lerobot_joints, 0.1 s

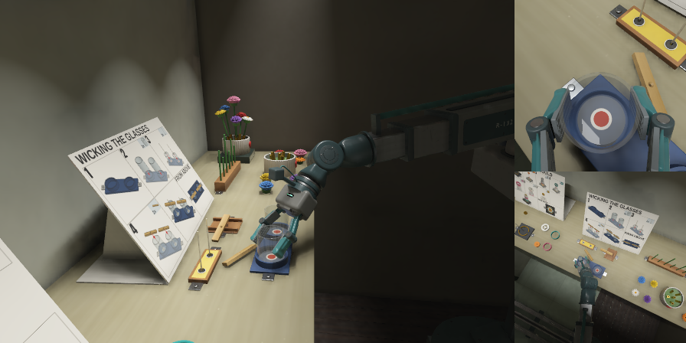R joints -22 82 85 61 31 -40 137, 723 349 46, 51 56 -65, 74 -67 0, 58. Torso joints 588. Base. Camera 631 950 408, 17 -93 -31, -99 -17 -4
{"j1.pos": -21.6, "j2.pos": 82.1, "j3.pos": 84.8, "j4.pos": 60.9, "j5.pos": 31.5, "j6.pos": -40.5, "j7.pos": 137.3, "grip.pos": 60, "t1.pos": 588.0, "forward.pos": 0.0, "left.pos": 0.0, "turn_left.pos": 0.0}

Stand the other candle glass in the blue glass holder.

{"j1.pos": -21.6, "j2.pos": 82.1, "j3.pos": 84.8, "j4.pos": 60.9, "j5.pos": 31.5, "j6.pos": -40.5, "j7.pos": 137.3, "grip.pos": 79, "t1.pos": 588.0, "forward.pos": 0.0, "left.pos": 0.1, "turn_left.pos": 0.0}
